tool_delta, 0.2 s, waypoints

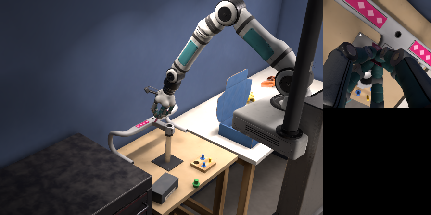R 23 981 1746, -27 94 18, 83 14 53, 12, tips 0 -15 147, 7 -3 146, 8 11 147, -7 10 147, -12 -4 147. Base. Camera 1251, 2 47 88, 100 -4 0

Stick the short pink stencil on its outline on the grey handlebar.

R523513502492488499497t500501499i500501500m499499499r501499499l501500499 B500500500
